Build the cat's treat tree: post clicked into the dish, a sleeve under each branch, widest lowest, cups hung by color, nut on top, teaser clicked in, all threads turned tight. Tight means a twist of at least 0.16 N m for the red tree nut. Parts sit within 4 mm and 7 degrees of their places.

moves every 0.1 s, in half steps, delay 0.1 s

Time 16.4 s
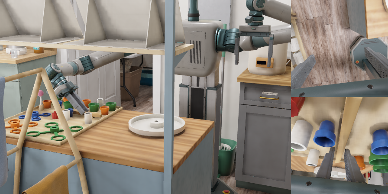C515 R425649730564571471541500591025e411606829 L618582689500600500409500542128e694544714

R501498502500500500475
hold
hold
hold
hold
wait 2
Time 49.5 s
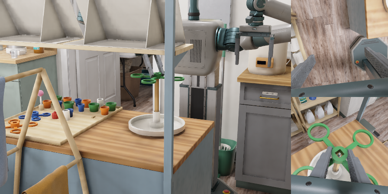C515 R514596688526571434407500463039e426534779 L619583689500600500409500542128e695543714

R499596503e494572476
R499612503e495586474
R500618504e493590479
R500616504e498594479
R500608504e499586483
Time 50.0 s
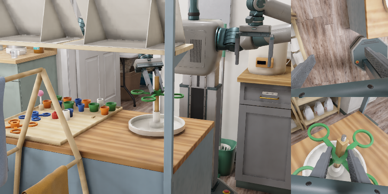C515 R514618688526571434407501463039e425550774 L619583689500600500409500542128e695543714

R500584504
R500562504
R500542504
R499528503
hold
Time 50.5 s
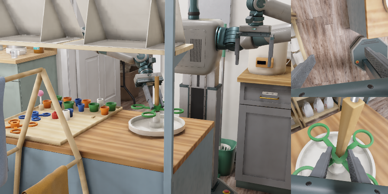C515 R514632688526570434407501463039e424562773 L619583689500600500409500542128e695543714

R499506503
hold
hold
R499502503500502500510
hold
R499500503
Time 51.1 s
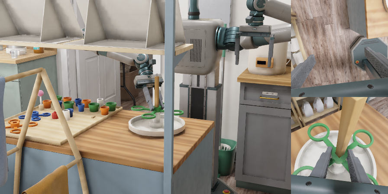C515 R513633688526571434407500464049e425563773 L619583689500600500409500542128e695543714

hold
R498494505
R494484516
R488468532e487474521
R476446554e472454545
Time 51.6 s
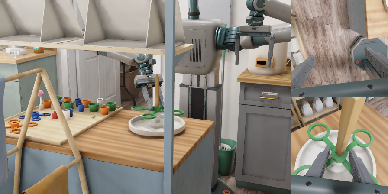C515 R513632689526570434407500464049e424563773 L619583689500600500409500542128e695543714

R464434577503500501503e462438564
R443450595512502503500e458428579
R424478605525504507500
R407508608535504511500
R399526609541506513504e467446584
